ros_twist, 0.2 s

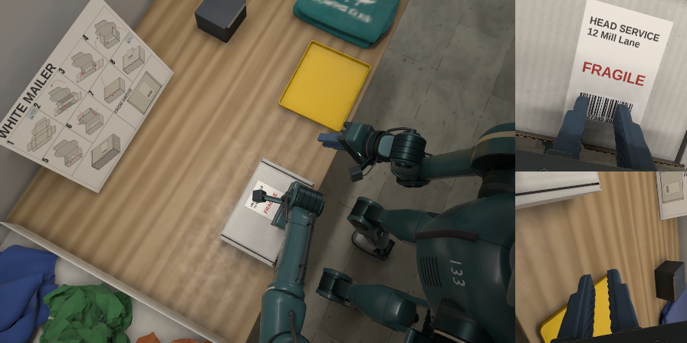R 416 -137 965, 74 0 -67, 67 -1 74, 14. L 436 51 886, 17 -1 -99, -1 -100 0, 26. Base. Camera 424 206 1824, 12 -22 -97, -89 -45 -1

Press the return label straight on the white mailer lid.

right_twist: {linear: {x: 0.000, y: 0.000, z: 0.000}, angular: {x: 0.00, y: 0.00, z: 0.00}}
right_gripper: {position: 0.014}
left_twist: {linear: {x: 0.000, y: 0.000, z: 0.000}, angular: {x: 0.00, y: 0.00, z: 0.00}}
left_gripper: {position: 0.026}
cmd_vel: {linear: {x: 0.000, y: 0.000}, angular: {z: 0.00}}
